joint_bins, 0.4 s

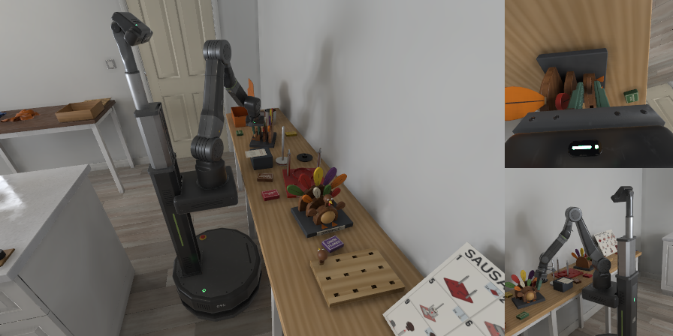R joints -56 33 101 11 26 157, 368 375 95, 12 32 -94, -94 35 0, 20. Torso joints 455. Base. Camera 107 -1051 744, 13 84 -53, 98 -19 -5

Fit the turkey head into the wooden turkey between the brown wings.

138 93 147 117 156 125 46 128 128 128 128
